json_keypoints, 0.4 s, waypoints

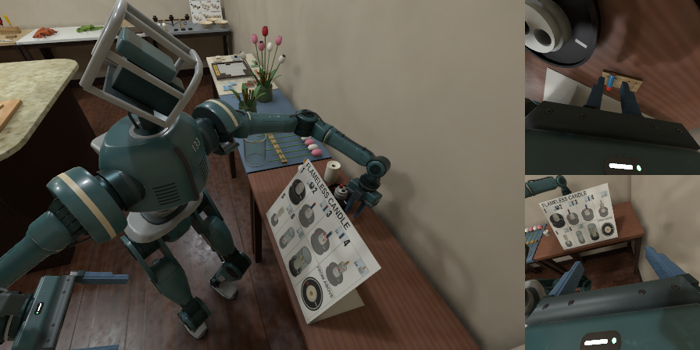R 289 -298 335, 56 68 -48, 78 -63 2, 110. L 509 411 78, -9 -23 -97, 96 -29 -3, 29. Base. Camera 591 -271 817, -44 59 -68, 80 60 1
{"right": {"points": [221.4, -379.8, 392.5, 237.9, -257.4, 334.3, 339.1, -339.0, 336.6]}, "left": {"points": [520.7, 438.3, 194.5, 532.6, 404.2, 77.5, 486.2, 418.1, 78.8]}, "base": [0.0, 0.0, 0.000]}

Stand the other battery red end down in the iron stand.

{"left": {"points": [515.6, 427.7, 140.3, 529.3, 390.6, 24.5, 483.1, 405.2, 24.5]}, "base": [0.1, 0.0, 0.000]}
